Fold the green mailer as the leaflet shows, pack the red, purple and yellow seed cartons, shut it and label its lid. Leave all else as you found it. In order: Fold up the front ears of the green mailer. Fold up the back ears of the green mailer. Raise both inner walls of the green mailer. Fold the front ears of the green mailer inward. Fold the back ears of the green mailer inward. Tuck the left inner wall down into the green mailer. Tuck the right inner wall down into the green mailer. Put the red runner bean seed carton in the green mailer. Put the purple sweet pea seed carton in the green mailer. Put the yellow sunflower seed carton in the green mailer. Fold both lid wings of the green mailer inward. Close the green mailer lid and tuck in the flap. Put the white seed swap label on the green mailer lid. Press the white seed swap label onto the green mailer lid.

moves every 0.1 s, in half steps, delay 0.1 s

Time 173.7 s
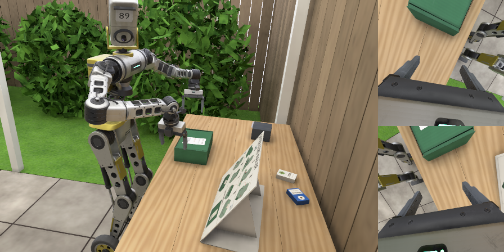C523 R492651544509597524594500465100e423594496 L513651658500597474400500501099e475609732

done
